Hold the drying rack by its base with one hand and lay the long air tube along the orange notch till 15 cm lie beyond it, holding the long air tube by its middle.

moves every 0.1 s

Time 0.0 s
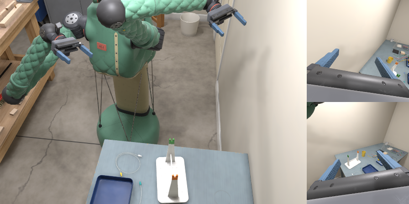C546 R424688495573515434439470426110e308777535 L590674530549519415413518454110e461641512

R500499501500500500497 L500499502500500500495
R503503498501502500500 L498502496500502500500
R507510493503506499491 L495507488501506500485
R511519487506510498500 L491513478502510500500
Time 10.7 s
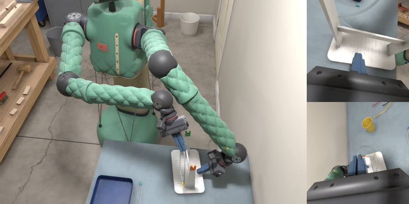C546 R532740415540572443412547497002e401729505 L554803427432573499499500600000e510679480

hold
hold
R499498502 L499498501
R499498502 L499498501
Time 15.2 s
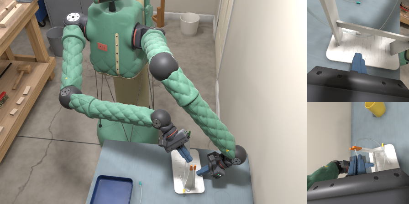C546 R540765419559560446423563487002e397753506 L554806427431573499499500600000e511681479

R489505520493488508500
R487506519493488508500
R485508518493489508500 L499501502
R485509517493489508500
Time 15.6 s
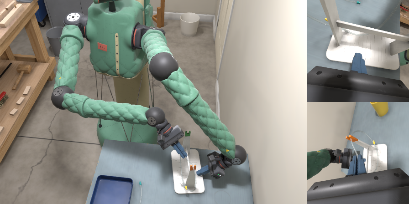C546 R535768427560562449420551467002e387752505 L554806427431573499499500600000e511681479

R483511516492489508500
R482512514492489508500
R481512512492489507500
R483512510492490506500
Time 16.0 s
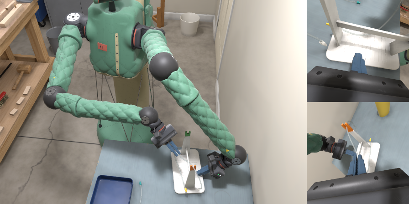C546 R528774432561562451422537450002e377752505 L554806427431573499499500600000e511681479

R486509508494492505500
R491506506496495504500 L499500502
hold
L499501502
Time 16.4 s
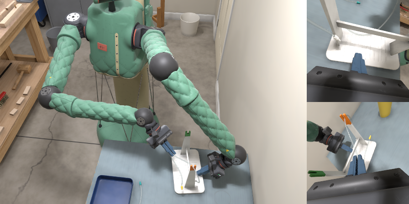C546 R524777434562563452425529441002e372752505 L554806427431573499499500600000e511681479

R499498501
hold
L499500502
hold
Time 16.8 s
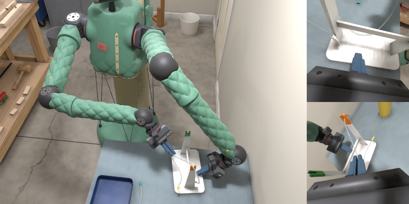C546 R524777434562563452425529441002e372752505 L554806427431573499499500600000e511681479

R499498501
hold
hold
hold
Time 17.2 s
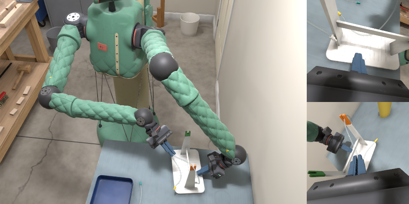C546 R524777434562563452425529441002e372752505 L554806427431573499499500600000e511681479

L499501502
hold
hold
L499500502
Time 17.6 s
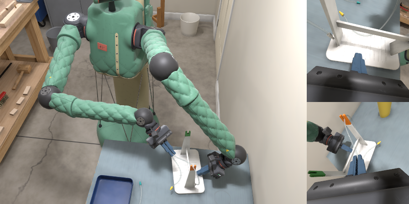C546 R524777434562563452425529441002e372752505 L554806427431573499499500600000e511681479

hold
L499501502
hold
L499500502
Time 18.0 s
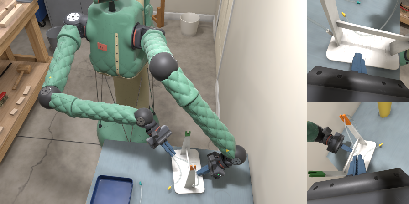C546 R524777434562563452425529441002e372752505 L554806427431573499499500600000e511681479

hold
hold
L499501502
hold
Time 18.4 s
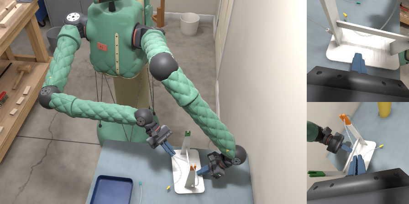C546 R524777434562563452425529441002e372752505 L554806427431573499499500600000e511681479

L499500502
hold
hold
R500498502500500500513 L499501502
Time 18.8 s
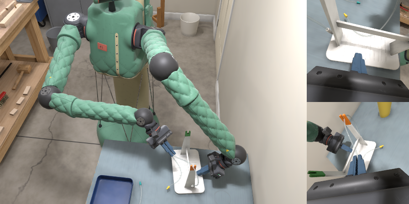C546 R524777434562563452425529441002e372752505 L554806427431573499499500600000e511681479

hold
hold
R499499501
hold
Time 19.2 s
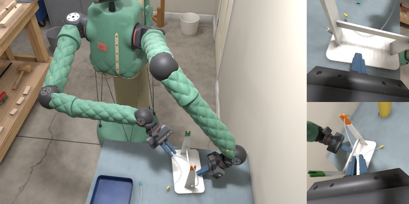C546 R524777434562563452425529441016e372752505 L554806427431573499499500600000e511681479

hold
R500498501500500500518
hold
hold
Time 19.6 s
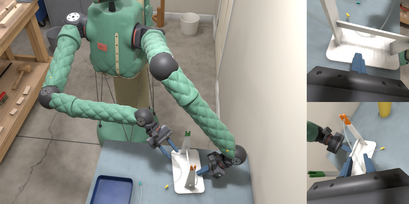C546 R524777434562563452425529441033e373752505 L554806427431573499499500600000e511681479

R499498502
R498495502
R496488503
R494480505
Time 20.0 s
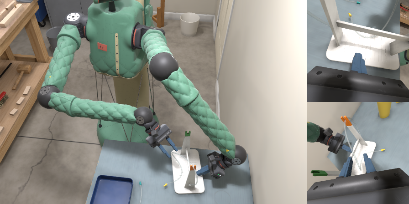C546 R523775434562563452425529441033e372751505 L554806427431573499499500600000e511681479

R492472507
R491468510 L500497502
R490467511e493484499 L501491502
R489469515500499500508e490486500 L502480501500500499510
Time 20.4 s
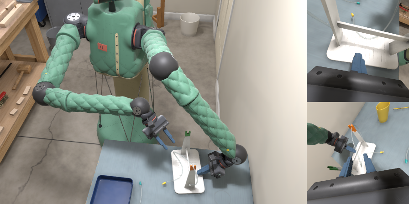C546 R520762438562563452425529441033e368745505 L554805427431573499499500600000e511681480

R485470522e485487501 L503468501500500499506
R482473529500500500519 L504459501500498498513
R481475535 L505454501500497497500
R482479535500500500506 L505451500500496497514
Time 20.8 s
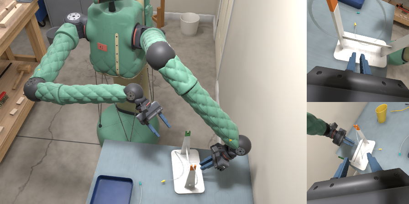C546 R512752450562563452425529441060e359739506 L556788427434575497496500600023e508671484

R485484530 L506449500500495496500
R490489521 L506449501500495496510
R495494511 L506450500500495496500
L506454500500496497506
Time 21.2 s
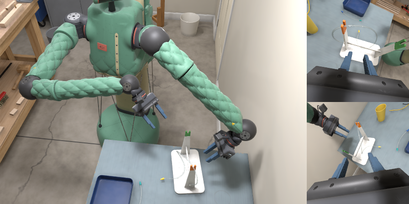C546 R509748457562563452425529441060e353737507 L559767427439579492488500599040e502659491

L504462500500497497500
R500499501 L503474501500497498500
L501486501
hold
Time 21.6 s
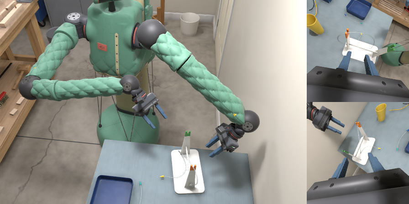C546 R509748457562563452425529441060e354737507 L560759427441580491485500599040e499654494

L499498501
hold
hold
hold
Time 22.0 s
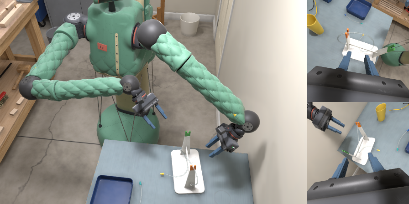C546 R509748457562563452425529441060e354737507 L560759427441580491485500599040e499653495

R498497502 L499498502
L499498502
hold
hold
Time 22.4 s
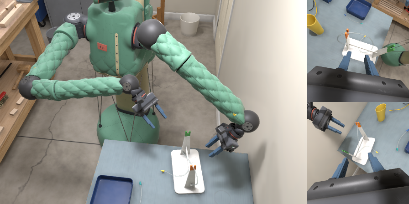C546 R508748457562563452425529441060e353737507 L560759427441580491485500599040e499653495

L499498502
hold
hold
hold
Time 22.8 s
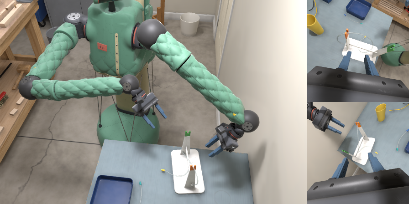C546 R508748457562563452425529441060e353737507 L560759427441580491485500599040e499653495

hold
hold
hold
hold
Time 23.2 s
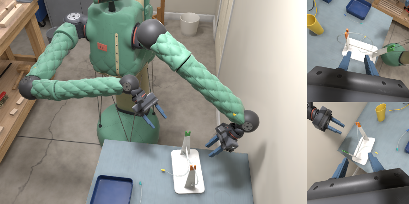C546 R508748457562563452425529441060e353737507 L560759427441580491485500599040e499653495

hold
hold
hold
hold
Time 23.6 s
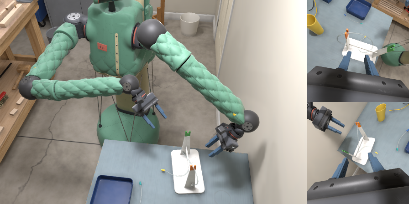C546 R508748457562563452425529441060e353737507 L560759427441580491485500599040e499653495

done
